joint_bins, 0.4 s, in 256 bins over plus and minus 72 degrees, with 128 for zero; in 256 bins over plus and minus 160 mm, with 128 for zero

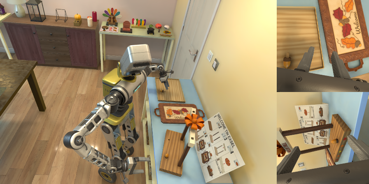R joints 84 94 -137 112 47 36 -85, 367 -318 159, 75 62 -23, -10 -24 -97, 110. L joints -50 23 65 130 -109 80 -13, 205 481 166, 52 -2 -86, 15 -98 12, 40. Torso joints 469. Base. Camera 498 -866 1233, -30 69 -66, 88 47 10

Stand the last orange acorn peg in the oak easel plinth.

128 128 128 128 128 128 128 255 129 103 137 109 134 113 83 93 128 128 128 128
